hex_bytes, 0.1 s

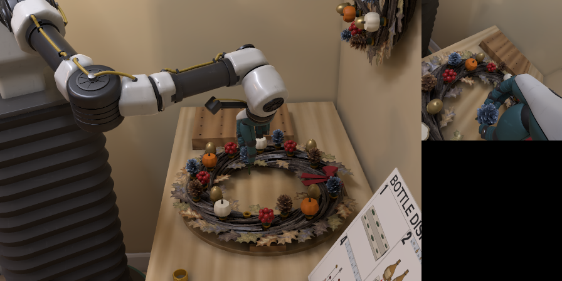R 53 574 996, 1 100 0, -16 0 99, 28, tips 15 25 124, 24 67 125, 6 68 126, -10 43 56, -22 42 51. Base. Camera 721, -3 47 88, 100 6 0

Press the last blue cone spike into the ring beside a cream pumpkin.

84973B87880880679EDFC800800800800800800800800800800800800800800800800800800
